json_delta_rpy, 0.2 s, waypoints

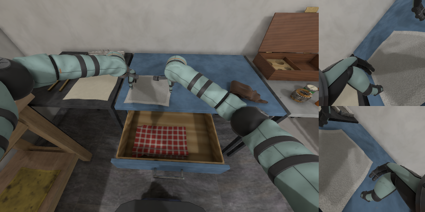R 682 -38 851, 0 0 -100, 99 -11 0, 42, tips 12 12 104, 18 66 105, 3 67 105. L 702 169 851, -1 0 -100, -99 10 1, 41, tips 12 -12 104, 18 -66 105, 3 -67 105. Base. Head 2 38. Camera 191 4 1285, 64 3 -77, 3 -100 -1

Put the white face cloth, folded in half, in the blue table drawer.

{"right": {"position": {"x": 0.9, "y": 0.3, "z": 0.1}, "rotation": {"roll": 0.0, "pitch": -0.1, "yaw": 0.0}, "thumb": {"thumb_x": 0.2, "thumb_y": -0.3, "thumb_z": 0.0}, "index": {"index_x": 0.0, "index_y": 0.2, "index_z": 0.0}, "middle": {"middle_x": 0.0, "middle_y": 0.1, "middle_z": 0.0}}, "left": {"position": {"x": 0.8, "y": -0.5, "z": 0.2}, "grip": 0.52, "thumb": {"thumb_x": 0.1, "thumb_y": 0.3, "thumb_z": 0.0}, "index": {"index_x": 0.0, "index_y": -0.2, "index_z": 0.0}, "middle": {"middle_x": 0.0, "middle_y": -0.1, "middle_z": 0.0}}, "base": {"forward": 36.3, "left": 3.6, "turn_left": 0.7}, "head": {"pan": -0.1, "tilt": -0.1}}
